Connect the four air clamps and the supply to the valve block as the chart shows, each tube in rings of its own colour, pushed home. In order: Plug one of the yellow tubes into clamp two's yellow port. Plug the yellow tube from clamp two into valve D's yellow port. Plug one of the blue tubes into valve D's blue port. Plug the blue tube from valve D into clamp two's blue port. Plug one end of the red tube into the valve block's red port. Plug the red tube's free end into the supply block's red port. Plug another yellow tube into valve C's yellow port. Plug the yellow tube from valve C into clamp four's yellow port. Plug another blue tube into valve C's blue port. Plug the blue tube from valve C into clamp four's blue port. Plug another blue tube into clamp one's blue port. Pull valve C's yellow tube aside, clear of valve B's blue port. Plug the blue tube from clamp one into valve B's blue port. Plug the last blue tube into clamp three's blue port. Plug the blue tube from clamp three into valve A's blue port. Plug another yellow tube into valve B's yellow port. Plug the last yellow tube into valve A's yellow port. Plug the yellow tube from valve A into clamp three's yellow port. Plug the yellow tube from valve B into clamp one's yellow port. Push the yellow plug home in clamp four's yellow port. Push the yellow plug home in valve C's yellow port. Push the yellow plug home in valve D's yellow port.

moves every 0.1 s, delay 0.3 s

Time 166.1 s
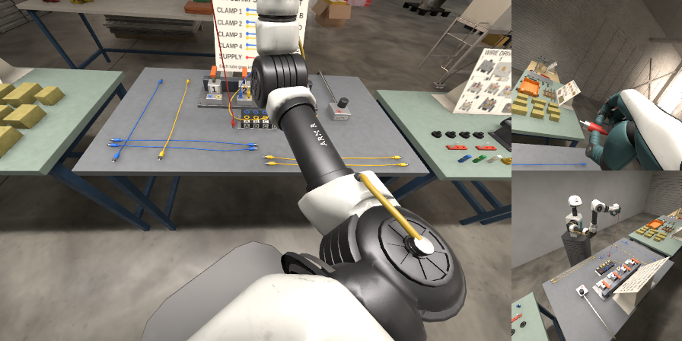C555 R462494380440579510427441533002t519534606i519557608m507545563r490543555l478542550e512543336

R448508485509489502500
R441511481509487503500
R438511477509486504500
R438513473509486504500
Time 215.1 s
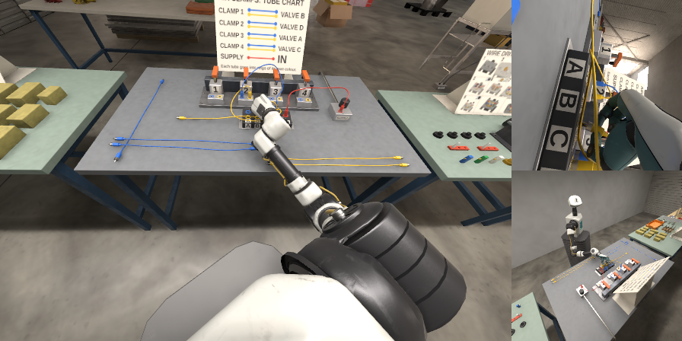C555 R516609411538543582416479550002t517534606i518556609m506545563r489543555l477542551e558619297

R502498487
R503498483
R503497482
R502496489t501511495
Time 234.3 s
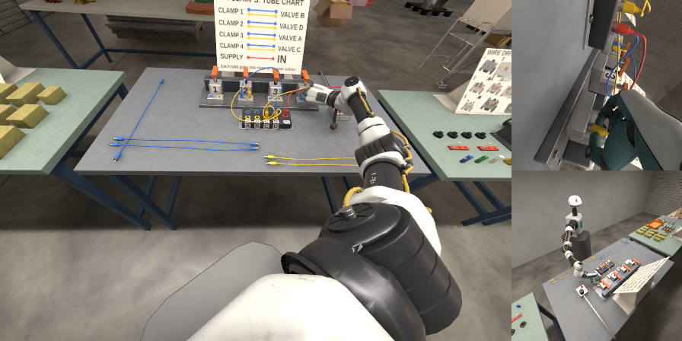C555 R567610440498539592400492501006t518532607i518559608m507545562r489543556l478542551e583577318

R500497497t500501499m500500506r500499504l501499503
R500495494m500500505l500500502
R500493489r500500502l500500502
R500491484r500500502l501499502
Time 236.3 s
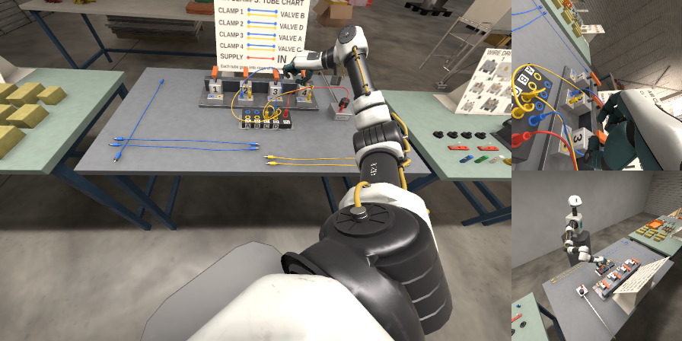C555 R536583422475588541408466518013t518527606i517567608m507543574r490540566l479539560e579572323

R463503493489515503500
R470502493492514504500
R477501494495511503500
R487499496497507502500
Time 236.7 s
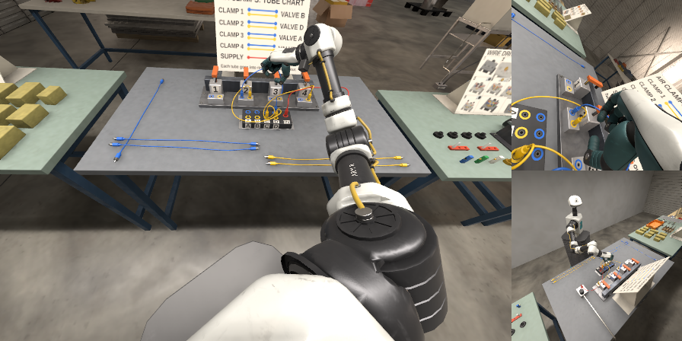C555 R516583419478594526416468543013t518527606i517567608m507543574r490540566l479539560e565580328

hold
hold
hold
hold
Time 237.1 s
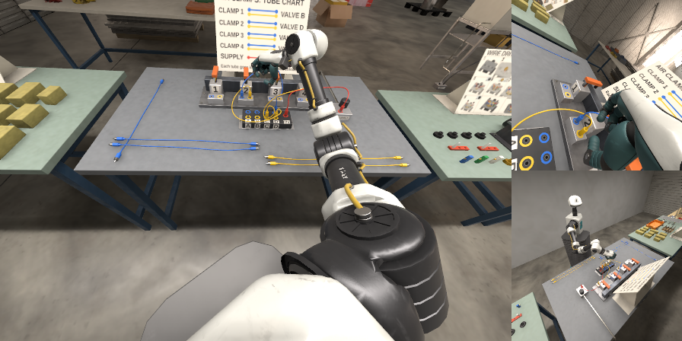C555 R508584417477595522424469557013t518527606i517567608m507543574r490540566l479539560e558585328

hold
R500499499
hold
R500499499
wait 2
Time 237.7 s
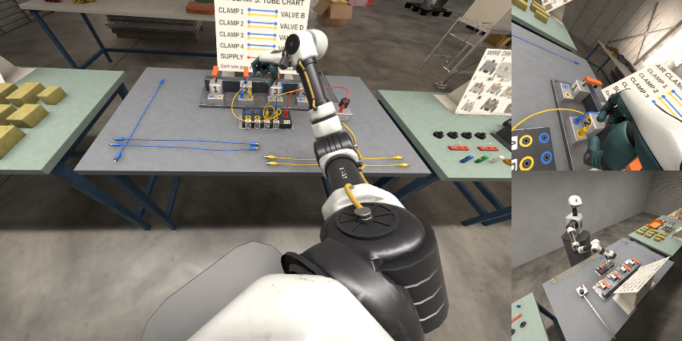C555 R508584418478595522424469557013t518527606i517567608m507543574r490540566l479539560e558585328

B500500501
B503503511
B507509528
B511515545
B514519556
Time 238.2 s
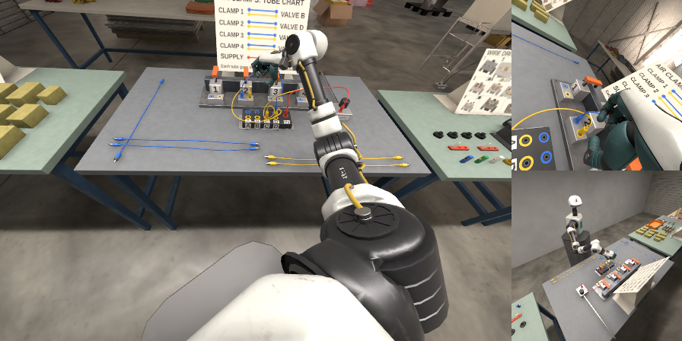C555 R508584418477595522424468557013t518527606i517567608m507543574r490540566l479539560e558585328

B516520561
B514518557
B511515547
B507510530
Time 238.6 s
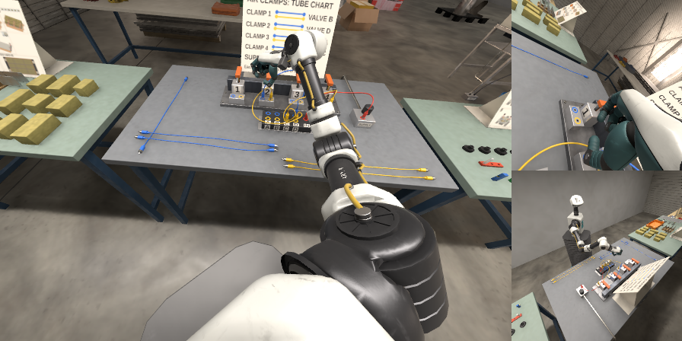C555 R508584417477595522424468556013t518527606i517567608m507543574r490540566l479539560e557585328

hold
hold
hold
hold
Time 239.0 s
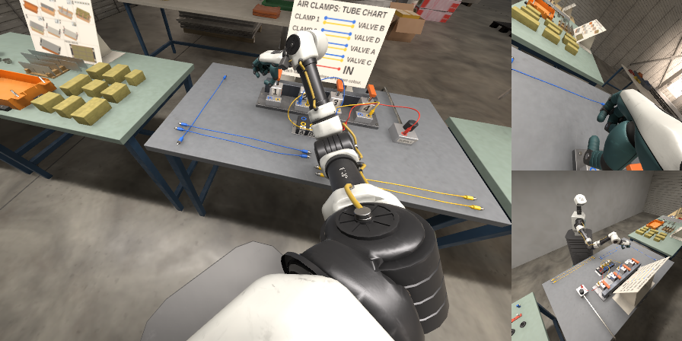C555 R509584417478595522424469557013t518527606i517567608m507543574r490540566l479539560e560585327

hold
hold
hold
hold
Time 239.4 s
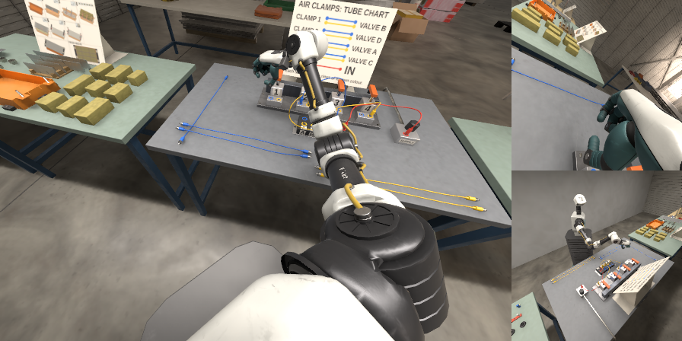C555 R509584418477595522424468557013t518527606i517567608m507543574r490540566l479539560e558585328

hold
hold
R490503496498505501500
R479508493495510502500
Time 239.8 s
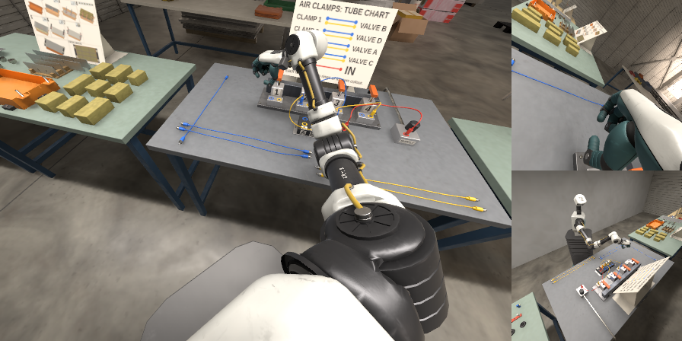C555 R508584418477595522424468557013t518527606i517567608m507543574r490540566l479539560e558585328

R468513490492514504500
R464516488490517506500
R460521484489520507500
R458524481489522508500
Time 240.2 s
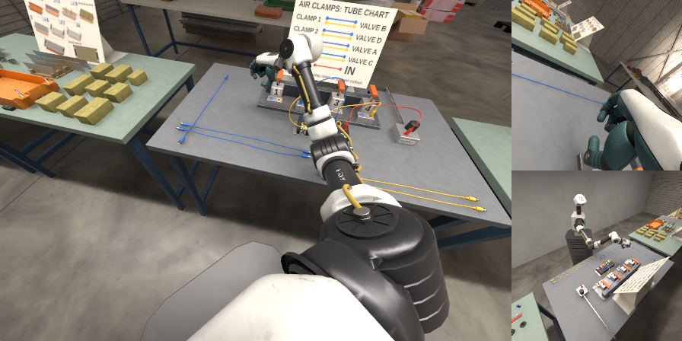C555 R504586417477595521428469563013t518527606i517567608m507543574r490540566l479539560e555588327

R458524479489523509500
R459524478489523510500
R461524476489522510500
R462523475489522510500
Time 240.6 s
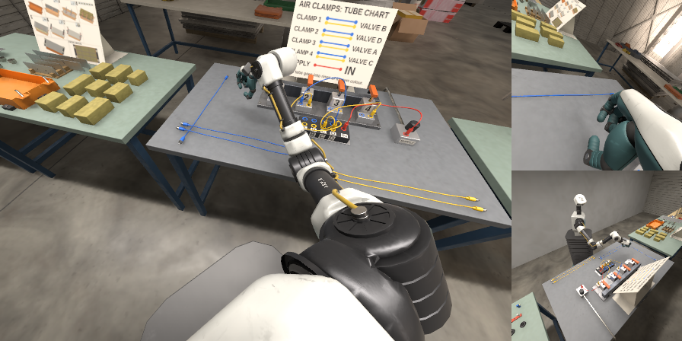C555 R489595411472595513452475584013t518527606i517567608m507543574r490540566l479539560e541599323

R465520475490521510500
R469518476491520509500
R474515478493517507500
R478513479494515506500
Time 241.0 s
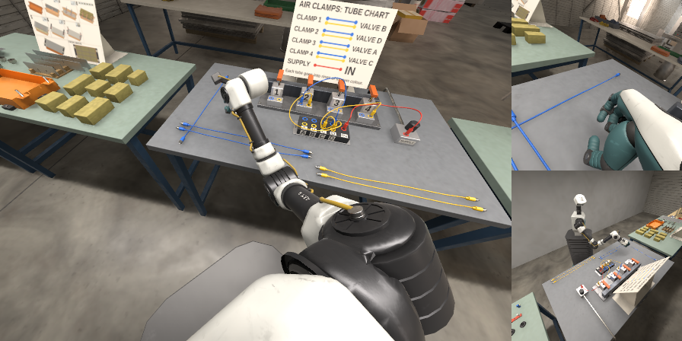C555 R472605401461592508485485598013t518527606i517567608m507543574r490540566l479539560e523610312

R482510482495513505500
R485508486496511504500
R491504491
hold
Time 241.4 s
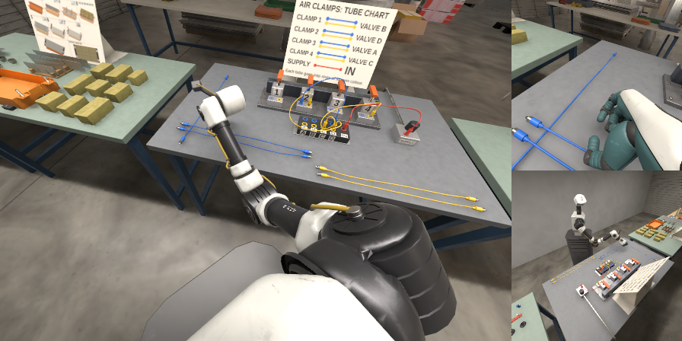C555 R460612392453588509511496599013t518527606i517567608m507543574r490540566l479539560e509615301

R500498499
hold
hold
hold
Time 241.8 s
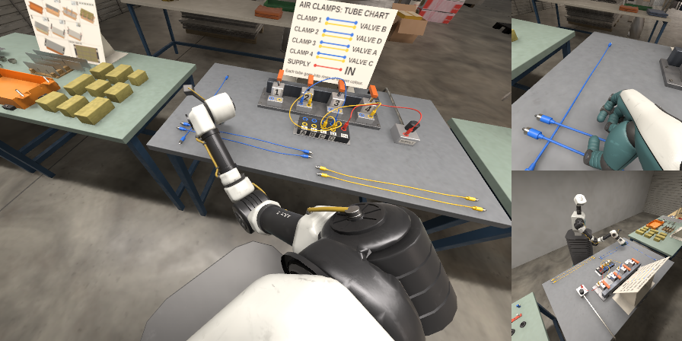C555 R456615389451586511521500598013t518527606i517567608m507543574r490540566l479539560e505615296

R491501502
R482504505500501500500
R476509507
R475511507
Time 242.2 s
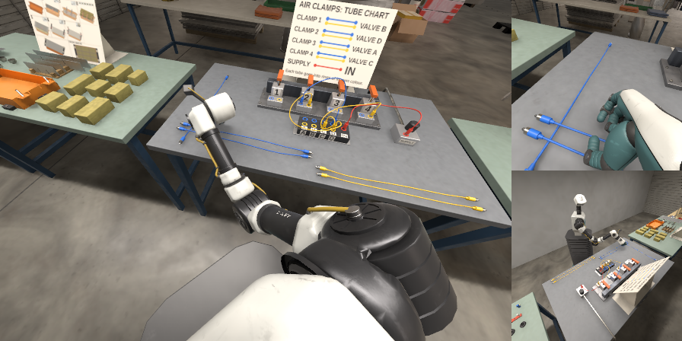C555 R456615389451586511521500598013t518527606i517567608m507543574r490540566l479539560e504615296

R482515505
R490515503t500505500i500495500
R497514500
R499510499i501495500
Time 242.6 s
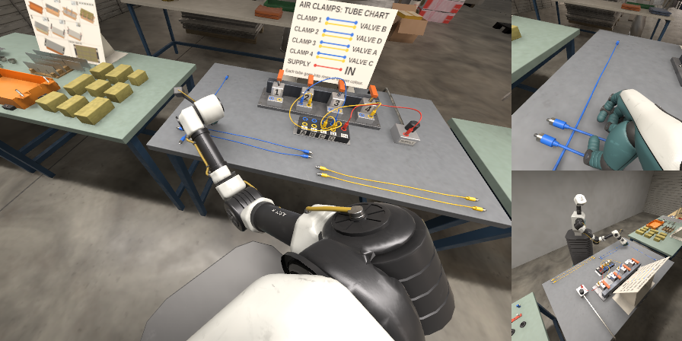C555 R447620392451586511522500598013t518527606i517567608m507543574r490540566l479539560e499612297

Rt500502500i501495500
R500501499i501495500
R500501499t500502500i500495500
R500501499t499503500i500495500
